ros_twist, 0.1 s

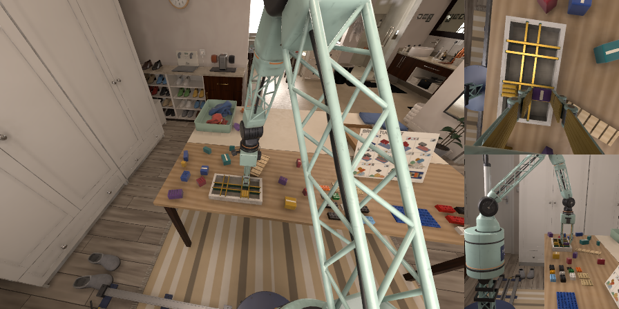R 648 215 65, 0 0 -100, 100 0 0, 51. Base. Camera 63 221 783, 73 10 -67, 13 -99 0

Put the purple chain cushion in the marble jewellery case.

twist: {linear: {x: 0.000, y: 0.000, z: 0.000}, angular: {x: 0.00, y: 0.00, z: 0.00}}
gripper: {position: 0.066}
cmd_vel: {linear: {x: 0.000, y: 0.000}, angular: {z: 0.00}}
